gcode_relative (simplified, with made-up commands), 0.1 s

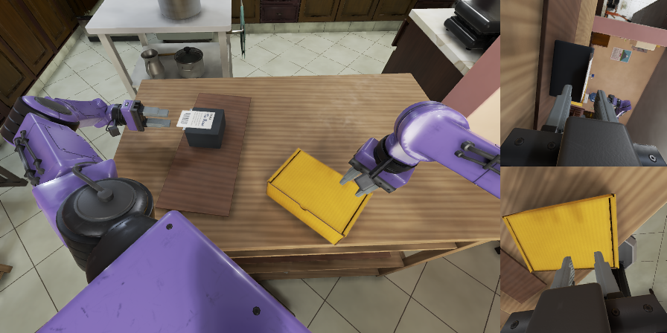R 456 28 992, 0 17 -99, -2 -98 -17, 32. L 354 618 908, 65 -74 -14, 9 -10 99, 36. Base. Head 40 56. Camera 105 46 1453, 43 35 -83, 64 -77 0

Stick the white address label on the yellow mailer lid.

G4 P0
